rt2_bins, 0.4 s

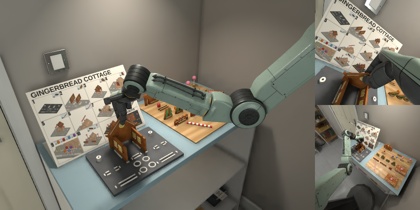R 504 542 135, 8 3 -100, 99 10 9, 0, tips 20 45 148, 22 66 150, 8 54 76, -14 52 68. Camera -253 689 631, 80 -32 -50, -39 -92 -4

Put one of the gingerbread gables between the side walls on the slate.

0 127 128 120 128 128 128 255 128 128 128 128 128 128 128 128 128 128 128 128
